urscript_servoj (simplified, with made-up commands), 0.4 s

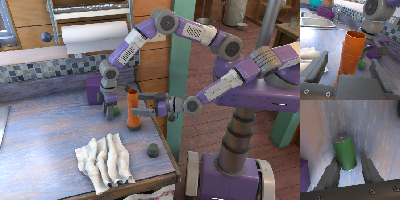R joints 62 41 -2 75 -9 40 -3, 275 -677 926, 7 -9 -99, 83 56 0, 45. L joints -46 92 13 56 -72 -34 30, 330 -522 1044, -6 -99 -14, -100 6 0, 94. Torso joints 312. Camera 1142 -346 1676, -79 -12 -59, -16 99 0
right: servoj([1.0907, 0.7087, -0.0375, 1.3063, -0.1616, 0.7014, -0.0515])
right: rq_move(133)
left: servoj([-0.7946, 1.5983, 0.2348, 0.9852, -1.2551, -0.5965, 0.5150])
left: rq_move(1)
set_torso([0.312])

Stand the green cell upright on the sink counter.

right: servoj([1.0960, 0.5624, -0.0576, 1.6718, -0.1830, 0.2394, -0.0350])
left: servoj([-0.6804, 1.4494, 0.2712, 1.2853, -1.1738, -0.6435, 0.3153])
